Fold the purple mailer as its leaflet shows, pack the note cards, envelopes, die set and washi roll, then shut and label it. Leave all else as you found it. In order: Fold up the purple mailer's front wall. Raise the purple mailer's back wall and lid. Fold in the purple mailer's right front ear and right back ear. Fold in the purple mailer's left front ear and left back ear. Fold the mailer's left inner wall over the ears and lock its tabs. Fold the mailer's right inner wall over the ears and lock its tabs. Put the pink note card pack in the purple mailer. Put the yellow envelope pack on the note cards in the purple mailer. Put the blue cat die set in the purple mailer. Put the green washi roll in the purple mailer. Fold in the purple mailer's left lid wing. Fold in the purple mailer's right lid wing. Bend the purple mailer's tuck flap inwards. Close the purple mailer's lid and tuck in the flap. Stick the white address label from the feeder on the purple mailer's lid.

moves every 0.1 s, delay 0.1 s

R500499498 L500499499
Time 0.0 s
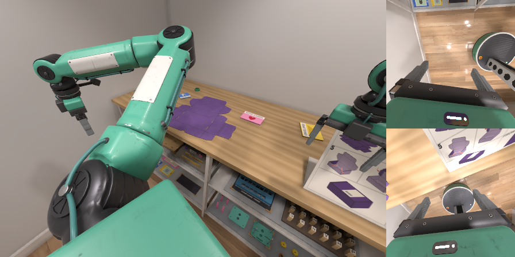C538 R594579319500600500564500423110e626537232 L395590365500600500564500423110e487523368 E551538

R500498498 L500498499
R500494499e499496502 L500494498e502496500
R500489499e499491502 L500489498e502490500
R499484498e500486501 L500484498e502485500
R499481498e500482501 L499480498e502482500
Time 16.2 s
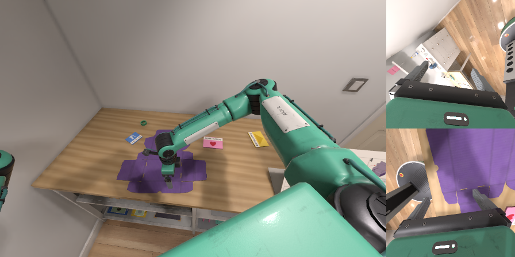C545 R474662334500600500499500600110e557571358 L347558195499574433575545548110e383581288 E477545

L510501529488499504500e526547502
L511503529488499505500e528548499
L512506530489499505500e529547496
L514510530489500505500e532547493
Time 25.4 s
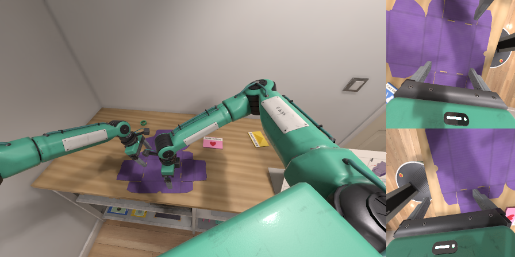C545 R473664334500600501500499600110e555573357 L441665360536593500501500400074e379575286 E477545

R486536497504500500500 L525533503500500495478e522530510
R489542497503500500500 L522540502500500495500e523534508
R493540498502500500500 L516540501500500496500e522533505
R498532498 L508534499
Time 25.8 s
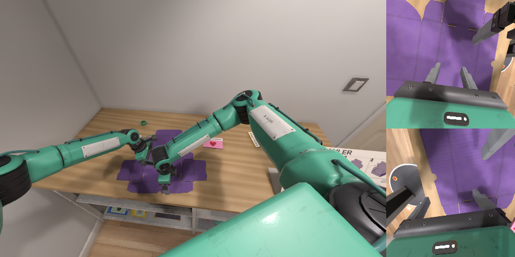C545 R468683333501600505500495600110e547583355 L450683361542591499500499400052e387588288 E477545

R500522498501500501500 L503525499
R500514499 L500517499
R500510499 L500511499
R500506500 L500510499
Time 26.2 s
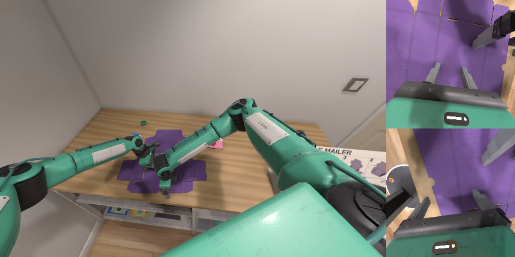C545 R468688334500600506499494600109e546588354 L450688362543591500500500400052e390593289 E477545

R500506500 L500511499
R500506500
hold
hold
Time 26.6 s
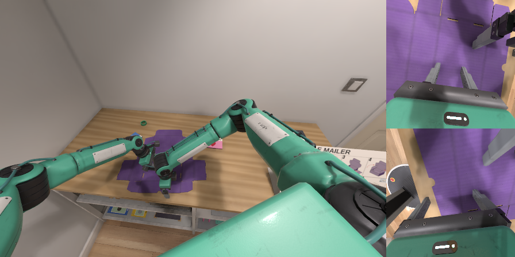C545 R467688334500600504499496600109e545588355 L449688363543590500500500400052e390594290 E477545

R500504501 L500515499
R500503503e496499500 L500518499
R500501507
R500500511
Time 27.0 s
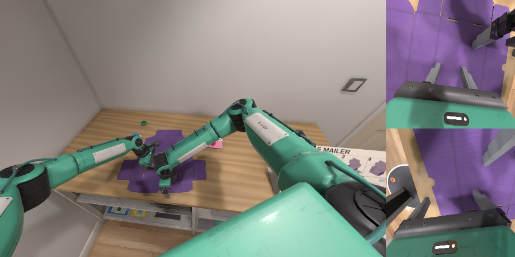C544 R467688335500600504499496600110e545588356 L449688364543590500500500400052e390595291 E477545

R500499514
R500500513
R500500510
R500500508
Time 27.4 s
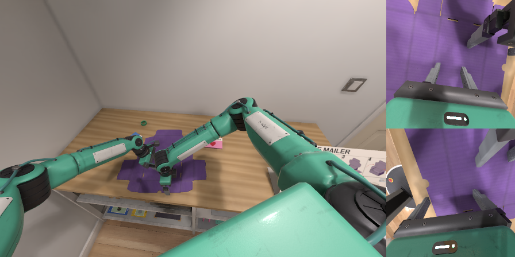C544 R467688339500600505499495600110e546587356 L449688364543590500500500400052e390594291 E477545

R500499506
R500498506
R500496505
R500493505
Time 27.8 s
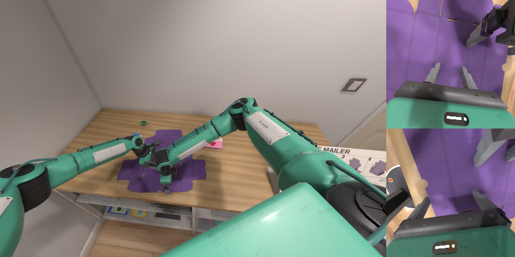C545 R467687340500600505499495600110e546587356 L449688364543590500501500400052e390594291 E477545

R500492505
R500492506
R500492506
R500492507
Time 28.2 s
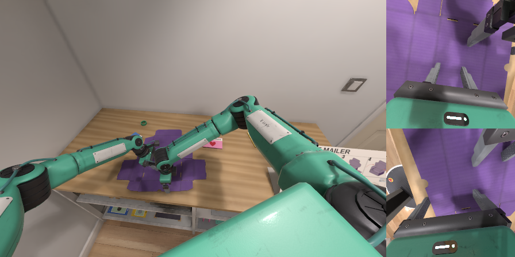C545 R467684340500600506499494600110e547585356 L449688364543590500501500400052e390594291 E477545

R500491506
R500491505
R500489506
R500488508
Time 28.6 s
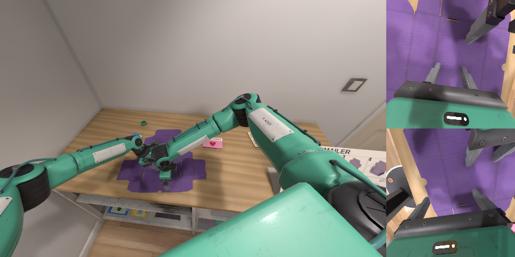C545 R467680342500600506500494600110e548583357 L449688364543590500501500400052e390594290 E477545

R500487512e503487503
R500486516
R500488520
R500492521
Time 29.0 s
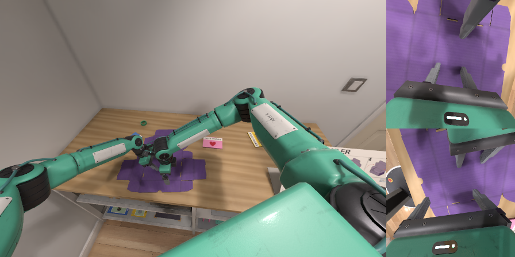C545 R467675348500600506499494600110e549578358 L449688364543590500501500400052e390594290 E477545

R500496524
R500500524
R501506523
R500511520
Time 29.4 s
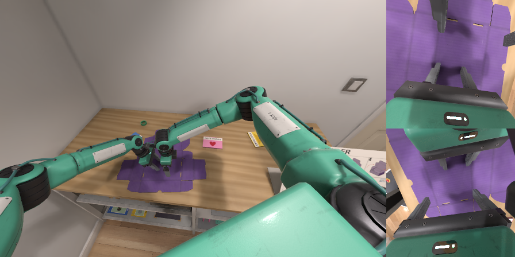C545 R467674358500600506500494600110e550578358 L449688364543590500501500400052e390594290 E477545

R500513517
R500513514
R500511510
R500506506
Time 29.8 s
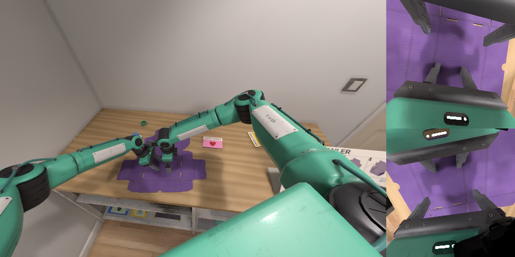C545 R467680364500600506500494600110e550581357 L449688363543590500501500400052e390594290 E477545

R500500501
R500495496
R500489489e500491502
R500485483
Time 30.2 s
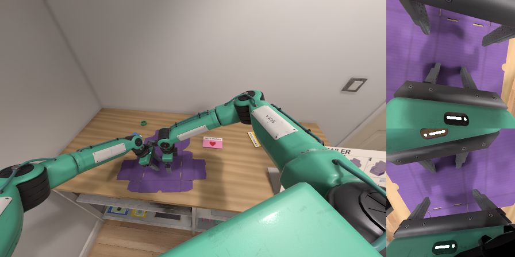C545 R467677361499600506500494600110e550580358 L449688363543590500501500400052e390594290 E477545

R500487476
R500489473
R499487475 L501515497
R500483483 L501510497
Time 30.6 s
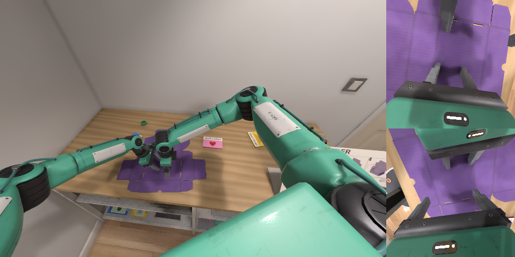C545 R467672351499600506500494600110e551576358 L449688363543590500501500400052e390594290 E477545

R503484505499502500500 L501501497
R507489528498505500500e510491501 L498492497500501501528e496491501
R511497544497508500500e510495501 L486487495500501503500
R513503549497509500500 L472486494501500505500
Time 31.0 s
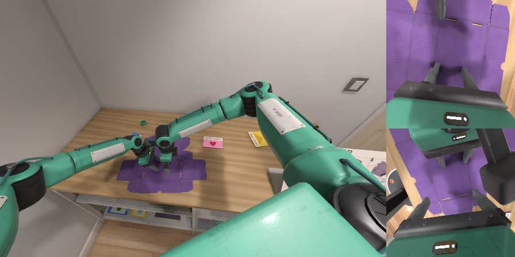C545 R470667358500600503506497600110e555572357 L448685361541591500500499400077e387590288 E477545

R513507550497509501500 L459492492500500506500
R513508551498509501500 L452496492500500507500e483489490
R514510552498510500500 L449498493500500507500e484489490
R513509552498510500500 L449498493500500507500e485490490
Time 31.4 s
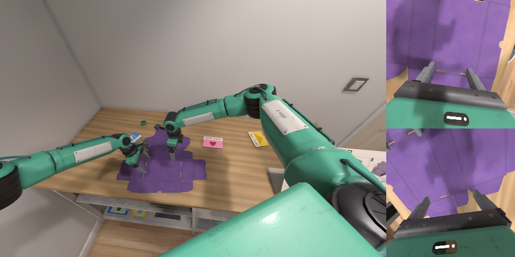C545 R475670381499600499520501598110e557576357 L429683359532595500501500400080e379584284 E477545

R513509551497509501500 L448499492500500508500e485493489
R513509550497509501500 L450499492500500508500e487494490
R512515543498508500500 L460507493500500506500e494501495
R508520533499506500500 L473514495500500504500
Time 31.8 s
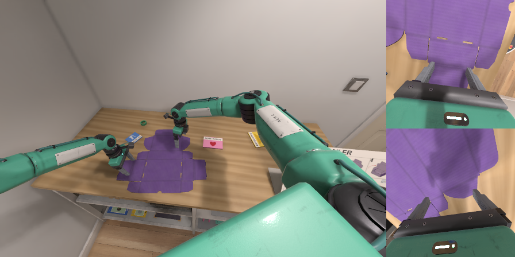C545 R480675402498600494532506594110e552582355 L409684356523597500501500400080e373581279 E477545

R505526518 L486518497
R502528505501501500500 L495516498
R501522498 L500511499
R500515498 L501512499
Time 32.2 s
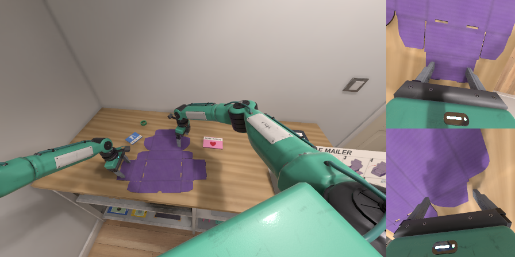C545 R481686407498600494535506593110e545591353 L404688356521598500501500400080e373585279 E477545

R499509500
R499506500
R499505500
hold
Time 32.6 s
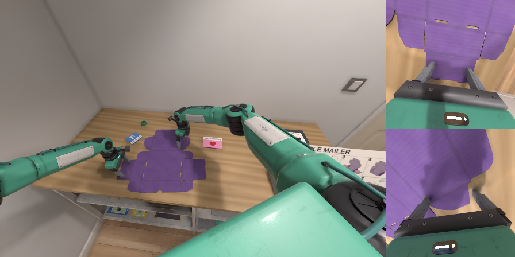C545 R481687408498600496535505593109e543592354 L404688357521598500501500400080e373585281 E477545

hold
R500501500 L501508499
R500496500 L500503498
R500488499 L500494498
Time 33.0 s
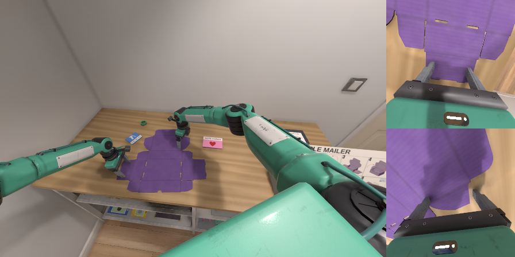C545 R481687408498600495535505593110e544592353 L404688356521598500501500400080e373585280 E477545

R500479494 L503484499
R498479478500497501500e517482506 L517479501500500498500e502489505
R495484460502494500500 L534481503500500496500e509495510
R492491448502493500500 L550488505500500493500e516504514
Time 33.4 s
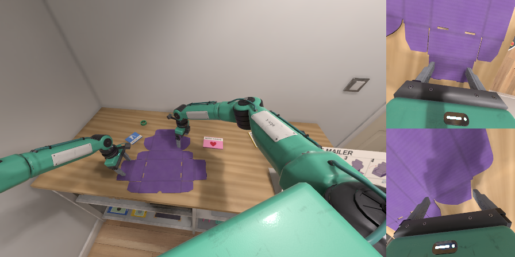C545 R481680399498600496531504595110e553584355 L411682356524597500501500400080e373581280 E477545

R489493445502492500500 L558492508500500491472e520509515
R488495444502492500500 L562495509500500491500e524512516
R488495443502492499500 L561496509500499491500e525514515
R489494443502492499500 L556500508501499492500e526515515
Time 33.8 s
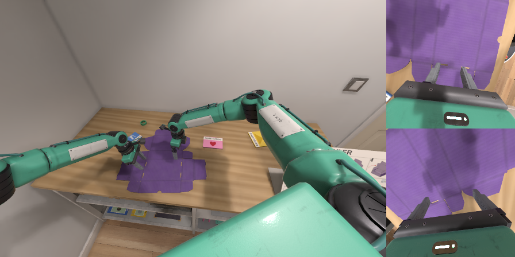C545 R476678376499600500520501598110e557579356 L436680360536593500501499400052e381584286 E477545

R489494443502491499500 L546506506501500493500e525518512
R488494443502491500500 L527515503500500495500e521521507
R488494444502492500500 L510522500
R488495444502492499500 L501520499
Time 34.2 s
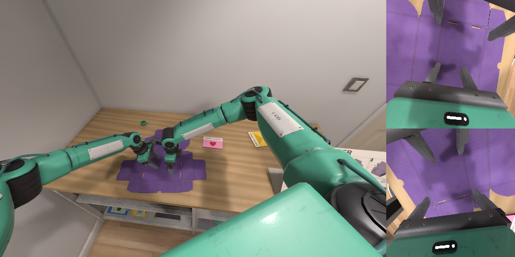C545 R471676352499600503508497600110e554577356 L449686363542591500501499400052e389591289 E477545

R489498447502492499500 L499514499
R492509459502494500500 L499508499
R496521474501496500500 L499509498
R498526489 L500510498500500501500
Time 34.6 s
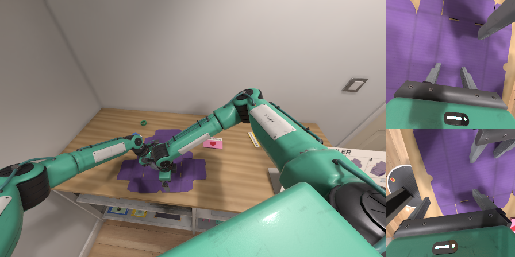C545 R468679336500600506499494600110e547581356 L449688364543590500502500400051e390594290 E477545

R499523498e492514496
R500517500e496507498
R500511500e497506498
R500506500
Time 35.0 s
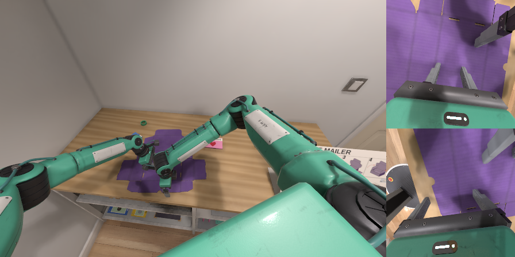C545 R468687335500600506498494600110e545586355 L449688364543590500501500400051e390594290 E477545

R500504500
hold
hold
R500501502 L500515498
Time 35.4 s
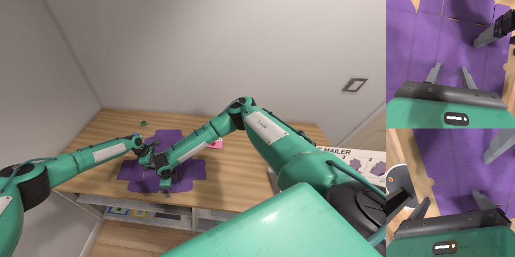C545 R468688335500600505498495600110e545586355 L449688364543590500501500400051e390594290 E477545

R500501504 L500519498
R500500507 L500520498
R500500511
R500500512
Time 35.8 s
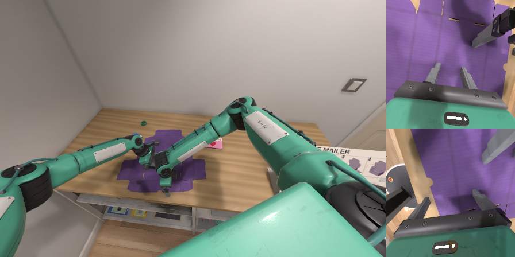C545 R468688338500600506498494600110e545586356 L449688365543590500501500400051e391595291 E477545

R500500511
R500500507
R500500506
hold
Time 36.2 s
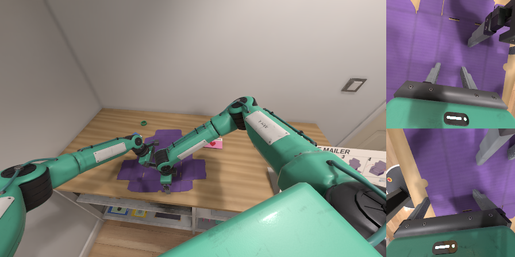C544 R468688340500600505498495600110e545586356 L449688365543590500502500400051e391595291 E477545

R500500506
R500500506
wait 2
R500499506 L499521496
R500498506 L499521495
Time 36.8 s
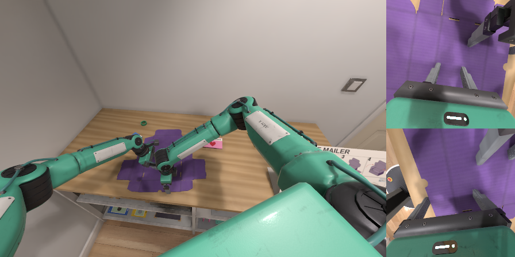C544 R467688340500600505498495600110e546586356 L448688365543590501502500400051e391595291 E477545

R500496507
R501495508
R500494508
R500493507
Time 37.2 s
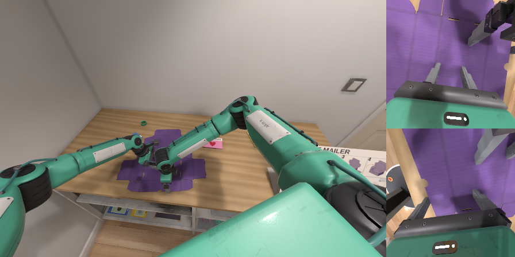C544 R468686341500600505498495600110e546585356 L448688365543590501502500400051e391595291 E477545

R500493508
R500493508
R500492509
R500491509
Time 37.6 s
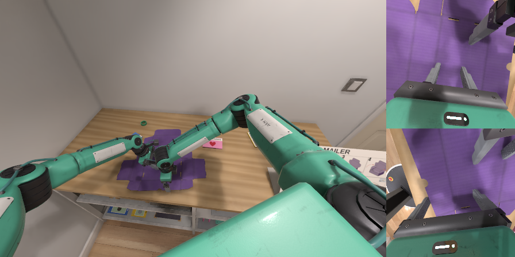C545 R468684341500600505498495600110e547584357 L448688365543590501502500400051e391595291 E477545

R500490510
R500490511
R500493510
R500496509
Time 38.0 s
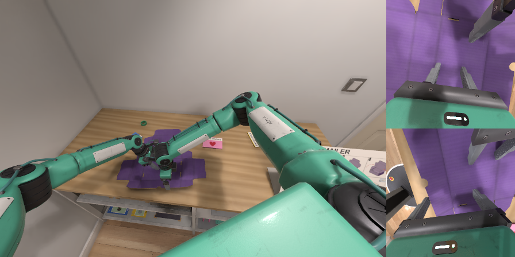C545 R468680342500600504498496600110e548582357 L448688365543590501502500400051e390595291 E477545

R500498508
hold
hold
hold
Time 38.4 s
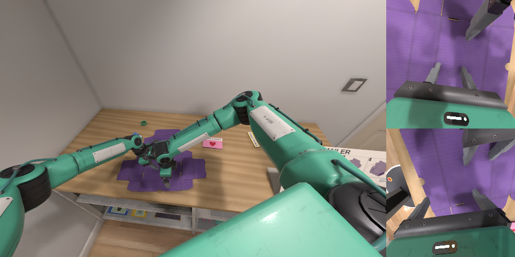C545 R468680344500600506498494600110e548581357 L448688365543590501502500400051e390595290 E477545

hold
hold
R498501501
hold
hold
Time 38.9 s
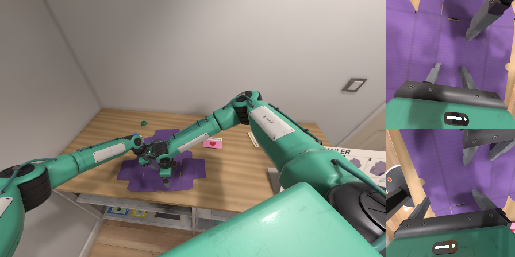C545 R467680344500600506498494600110e548581357 L448688365543590501502500400051e390595290 E477545

hold
R500502497e496499500
R500504493500499500500
R500507487
R500510484
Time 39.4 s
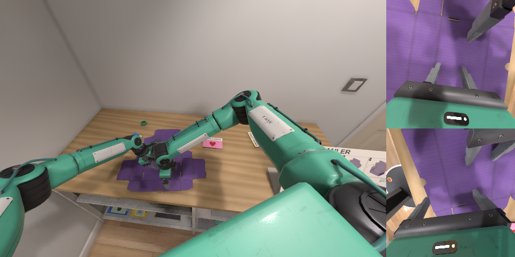C545 R467681342499600506498494600110e547582357 L448688365543590501502500400051e390595290 E477545

R500515488
R500518496500499499500
R500514505
R499507510
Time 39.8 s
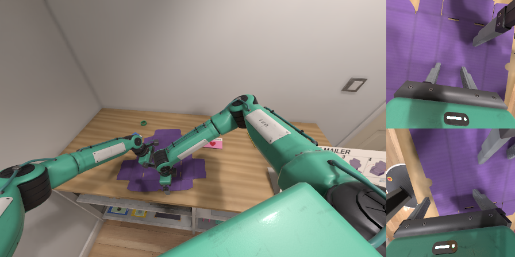C545 R467687338500600506497494600110e545586356 L448688365543590501502500400051e390595290 E477545

R500501511
R500497510
R500494510
R500491511
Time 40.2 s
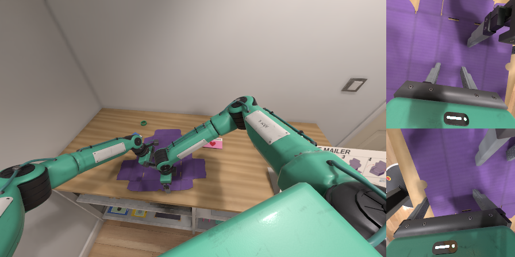C545 R467687341500600505496495600110e546585356 L448688365543590501502500400051e390595291 E477545

R500489513e502489503
R500488514
R499488517
R499488518
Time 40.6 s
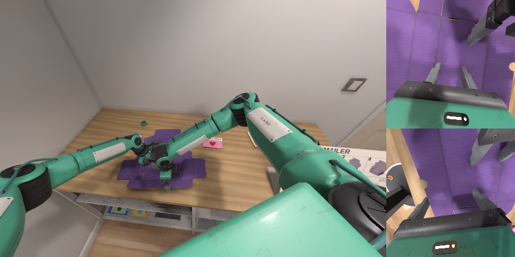C544 R467681343500600504496496600110e546582357 L448688365543590501502500400051e390595291 E477545

R500490518
R500495515
R500500511
R500502508
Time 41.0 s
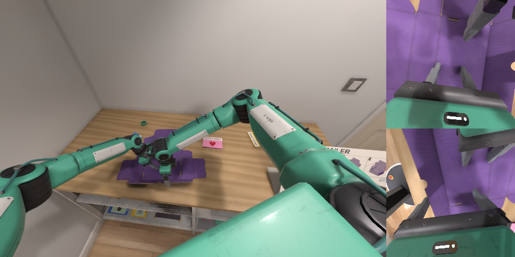C545 R467678346500600504496496600110e548579358 L448688365543590501502500400051e390595291 E477545

R500502506
hold
hold
R500500506
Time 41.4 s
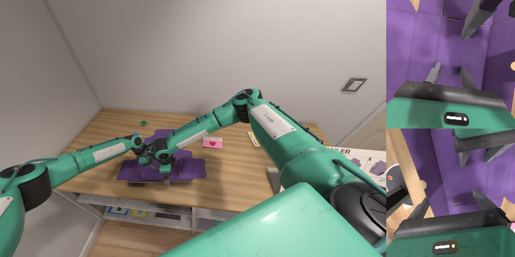C545 R467678347500600505496495600110e548579358 L448688365543590501502500400051e390595291 E477545

R500498509
R500495513
R501492517
R501492520
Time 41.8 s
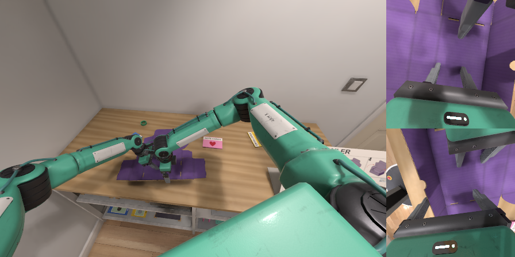C545 R467676350500600505497495600110e549578358 L448688365543590501502500400051e390595290 E477545

R500494522
R500498522
R500502522e499499500
R500508521e496500500
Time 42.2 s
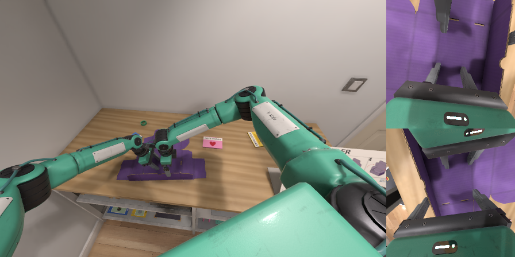C545 R467675359500600506497494600110e549577358 L448688365543590501502500400051e390595290 E477545

R500512520e497505499
R500513516
R500513513
R500510509
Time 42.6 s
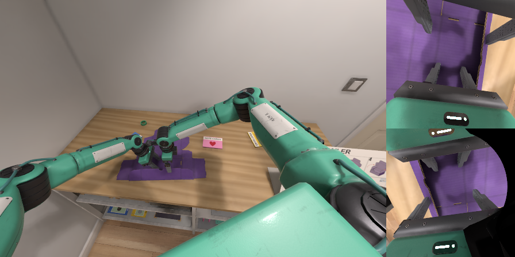C545 R467679364500600505497495600110e548579357 L448688365543590501502500400051e390594290 E477545

R500507506
R500503503
R500499499
R500493492
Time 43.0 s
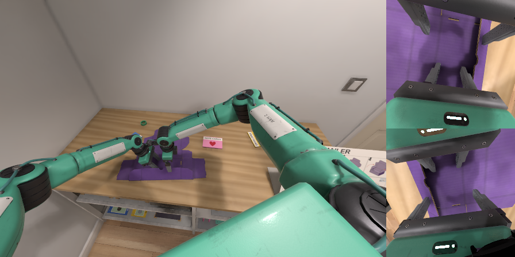C545 R467678364500600505497495600110e548579357 L448688365543590501502500400051e390594290 E477545

R500487484
R500487476
R500488473e501492501
R500486475e502488502 L500518494
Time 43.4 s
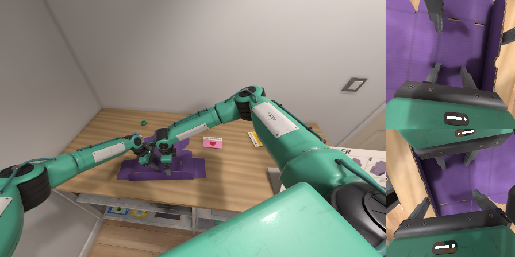C545 R467673354500600506497494600110e549577358 L448688365543590501502500400051e390595290 E477545

R501482483 L500513495
R503484505499503500500 L500504496
R506489528498505500500 L498494497500501502529e498492501
R509497544497507501500 L488489496500501503500e493486500
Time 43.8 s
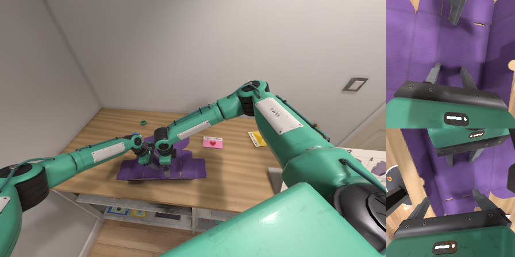C545 R469667356500600505500495600110e553572357 L449687363542591500502499400064e390592289 E477545

R512503549497509501500 L475486495501500504500e487485498
R513508551497510500500 L461490492500500505500e482487492
R511508551497509500500 L452494491500500507500e481489490
R511509551498509500500 L448498490500500508500e482491490
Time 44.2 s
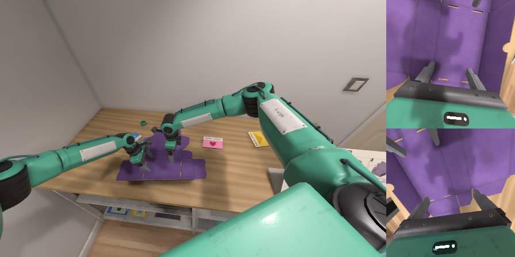C545 R474670380500600499515501599110e556575357 L431683360534594501502500400080e381586285 E477545

R512509552498510501500 L448499490500500508500e483491489
R512509552498510501500 L448499490500499507500e484492490
R512510550497509500500 L450499491500499507500
R510515543498508500500 L459507491500500506500
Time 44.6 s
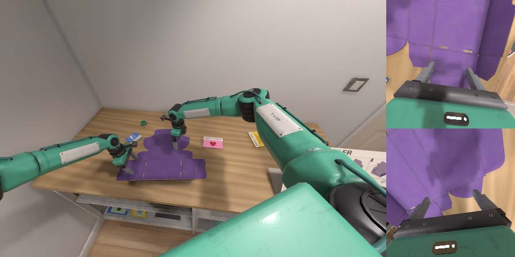C545 R478674399499600495527505596110e551581355 L412683357525597501503500400080e373581280 E477545

R507521533499506500500 L470514493500500505500
R504526518500503500500 L484518496
R502527505 L496516498
R501522499 L501511499
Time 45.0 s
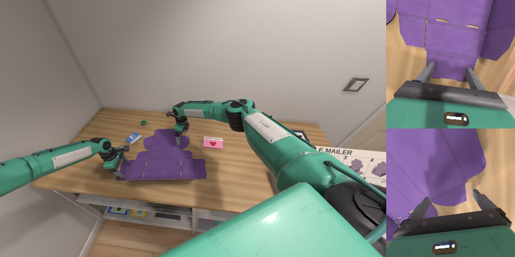C545 R480684409498600493533507594110e542590352 L404688355521598501503500400080e372584278 E477545

R500515498 L501511499
R500509499 L501512499
R499506500
R499506500
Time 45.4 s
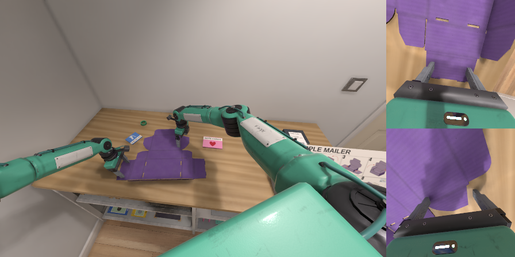C545 R480687411498600495533505594109e539593353 L403688357521598501503500400080e373585280 E477545

hold
hold
R498505499498501501500 L501515499
R497504498498503501500 L501517499
